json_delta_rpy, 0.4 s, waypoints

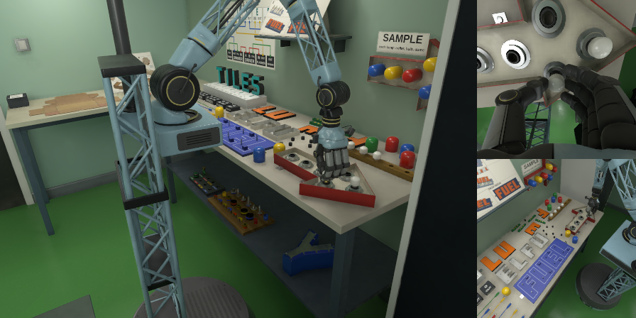R 522 -219 84, 0 0 -100, -4 -100 0, 27, tips 0 -26 176, 30 21 177, 0 24 178, -30 20 177. Camera -162 -1074 630, 34 84 -42, 92 -39 -4

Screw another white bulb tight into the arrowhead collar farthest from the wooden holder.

{"arm": {"position": {"x": 0.0, "y": -0.1, "z": 0.0}, "rotation": {"roll": -0.4, "pitch": -0.2, "yaw": -44.9}, "grip": 0.07, "thumb": {"thumb_x": 0.0, "thumb_y": 10.0, "thumb_z": -3.0}, "index": {"index_x": 0.0, "index_y": -1.6, "index_z": -0.3}, "middle": {"middle_x": 0.0, "middle_y": -9.1, "middle_z": -2.0}, "ring": {"ring_x": 0.0, "ring_y": -1.3, "ring_z": 0.0}}}
